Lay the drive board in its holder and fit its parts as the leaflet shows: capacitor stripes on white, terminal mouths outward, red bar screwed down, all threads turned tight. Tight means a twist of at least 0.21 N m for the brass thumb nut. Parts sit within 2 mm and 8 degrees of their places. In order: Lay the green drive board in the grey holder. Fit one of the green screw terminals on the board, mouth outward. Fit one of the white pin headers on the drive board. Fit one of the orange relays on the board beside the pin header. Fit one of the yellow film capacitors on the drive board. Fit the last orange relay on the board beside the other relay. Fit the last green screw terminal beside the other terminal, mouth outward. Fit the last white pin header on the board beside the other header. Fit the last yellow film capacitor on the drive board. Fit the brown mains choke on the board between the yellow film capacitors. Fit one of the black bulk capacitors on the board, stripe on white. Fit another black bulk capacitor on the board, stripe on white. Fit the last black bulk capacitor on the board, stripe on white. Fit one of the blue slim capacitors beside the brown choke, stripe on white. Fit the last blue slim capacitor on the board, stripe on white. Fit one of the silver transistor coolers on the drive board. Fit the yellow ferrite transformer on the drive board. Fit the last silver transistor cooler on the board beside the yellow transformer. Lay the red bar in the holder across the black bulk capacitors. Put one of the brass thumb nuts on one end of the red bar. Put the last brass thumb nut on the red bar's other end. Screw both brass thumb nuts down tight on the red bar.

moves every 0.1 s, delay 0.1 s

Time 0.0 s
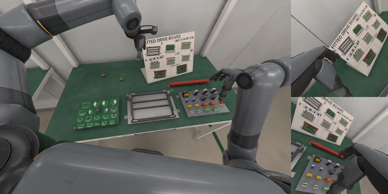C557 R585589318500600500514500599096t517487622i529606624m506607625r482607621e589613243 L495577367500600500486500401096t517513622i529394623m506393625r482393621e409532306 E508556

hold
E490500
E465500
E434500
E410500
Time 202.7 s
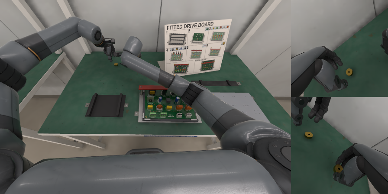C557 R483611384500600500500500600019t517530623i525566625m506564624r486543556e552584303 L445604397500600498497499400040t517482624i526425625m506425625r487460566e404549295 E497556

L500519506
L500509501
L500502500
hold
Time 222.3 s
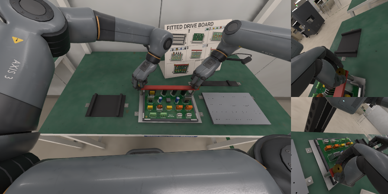C557 R570598330500600500406500465018t515530623i525566625m506561623r487540559e622529260 L495598331501600500586499551018t517470623i525435624m506435624r487460560e446520304 E497556

R502500498500545501500t501507498i500496499m500497499r500500501 L500499498501540501500t501492498i500504499m500504499r500500501
R502500498500534501500t499499500i500500499m500500499 L499499498500531500500t500501500i500499500m500499500r500500502
R501500499500519500500t499499500i500500499m500501500 L499500499500517500500t500501500i500499500
Rt500498500i500501500m500501500 Lt499501500i500498500m500498500
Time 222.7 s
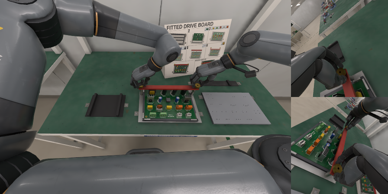C557 R571598330500600500403500523021t514528623i525568624m506564624r487541559e623525248 L495598330501600500600499499022t518473624i525433624m506435624r487460560e445515303 E497556

Rt500498500i500501500m500501500 Lt499501500i500498500m500497500
Rt501494500i500504500m500505500r500500501 L500500499500500500500t499502500i500497500m500496500
R500500499t502495500i500504500m500506500r500499504 Li500498500m500498500
R499500499500501500500t502497500i500504500m500506500r500500505 Li500501500
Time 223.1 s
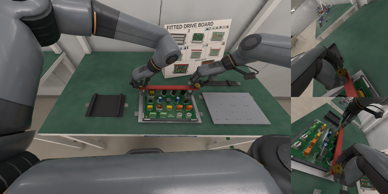C557 R571598330500600500403500525028t514524623i526571624m506567624r487540560e623525247 L495598330500600500600500498027t517475624i526431624m506431624r487460561e445515302 E497556

R498500500500503500500i500500501m500502500r500500505 L500500500501502500500t500502500i500501500m500499500r500500502
R497500501500501500500t501500500i500498500 L500500500501501500500i500499500r500500504
R498500501501487500500r500500502 L500499500500488500500r500500504e505502501
R499500501501471500500 L500499500500473500500r500500504
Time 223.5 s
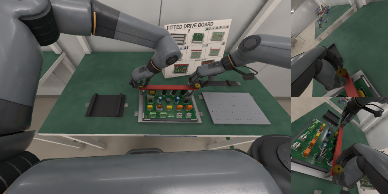C557 R570598330500600500403500524032t516523623i526572625m506571624r487540566e623526249 L495598330500600500600500499029t517476624i526431624m506430624r487460563e446515303 E497556

R500500501500458500500e495508537 L500500501500462500500
R500499501499451500500 L500500502499455499500
R499498500499448499500 L500500501499452499500
R499500499500447499500 L499500500500452499500
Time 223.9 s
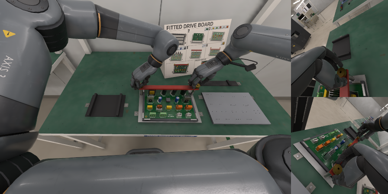C557 R570598330500600501408500460032t516523623i526571625m506571624r487540566e620530266 L495598330500600500582500557030t517477624i526430624m506430624r487460566e445523305 E497556

R499500499500447499500 L499500500500453500500
R499500499500448499500t500501500i500498500m500498500 L499500501500453499500t500497500i500502500m500502500e479508501
R499501499500448499500t500507500i499492500m500493500e484505528 L499501501500452499500t500495500i499507500m500505500
R499501499500449499500t501502500i500499500m500500501 L499501500500453499500t500495500i500504500
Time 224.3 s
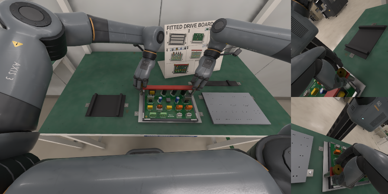C557 R570598330499600501465500406030t516523623i526570625m506569624r487540566e614534280 L495598331500600501523499597028t517475624i526431624m506431624r487460567e436527306 E497556

R499500499500456499500t501512498i500495499m500495499r500500498 L499500499500460499500t500496500i500499500m500505500
R499500499500468499500t502523493i499489497m500491496r500500497 L500500500500472499500t500500499i500501500m500501500
R501500499500494499500t503531488i499484495m500486494 L501500500500496499500t501488497i499507499m500506498r500500499
R501500499500521499500r500500497 L501500500500519500500t503476492i499513497m500512495r500500497
